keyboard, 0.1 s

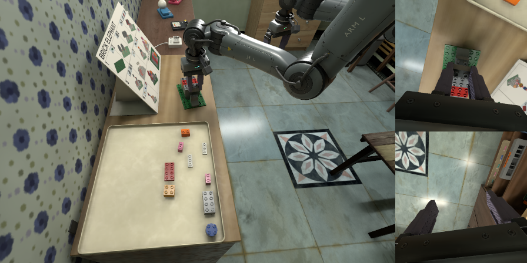R 355 482 854, 0 100 0, -89 0 -45, 94. L 1 516 625, 0 100 0, -96 0 -28, 30. Base. Camera 609, 2 79 61, 100 -3 0

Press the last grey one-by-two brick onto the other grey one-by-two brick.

L> x30
